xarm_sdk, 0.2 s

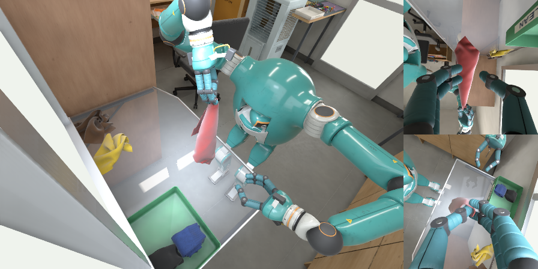R 460 -26 1204, 2 45 -89, 92 34 19, 0, tips 0 -5 145, 12 5 148, -12 2 146. L 490 188 1021, -8 -91 -40, 100 -8 -1, 30, tips 0 24 145, 12 -23 146, -12 -23 146. Base. Camera 814 228 1574, -50 -38 -78, -71 69 12
right.set_servo_cartesian([460.4, -26.4, 1204.5, 167.9, -24.4, 115.3])
right.set_gripper_position(0)
right.move_thumb(0.0, -4.6, 145.4)
right.move_index(11.5, 5.2, 147.6)
right.move_middle(-11.5, 2.3, 146.0)
left.set_servo_cartesian([490.0, 188.4, 1020.6, -178.8, 66.2, 86.3])
left.set_gripper_position(205)
left.move_thumb(0.0, 24.5, 145.2)
left.move_index(11.5, -23.2, 146.2)
left.move_middle(-11.5, -22.9, 146.2)
base.move(0.0, 0.0, 0.0)

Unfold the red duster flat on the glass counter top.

right.set_servo_cartesian([459.2, -26.9, 1201.3, 167.2, -21.2, 123.1])
right.move_thumb(0.0, 18.5, 131.5)
right.move_index(11.5, -15.3, 136.7)
right.move_middle(-11.5, -15.1, 136.7)
left.set_servo_cartesian([490.2, 188.5, 1020.3, -178.7, 66.2, 86.4])
left.set_gripper_position(208)
left.move_thumb(0.0, 24.4, 145.2)
left.move_index(11.5, -23.6, 146.3)
left.move_middle(-11.5, -23.7, 146.3)
base.move(0.0, 0.1, 0.0)
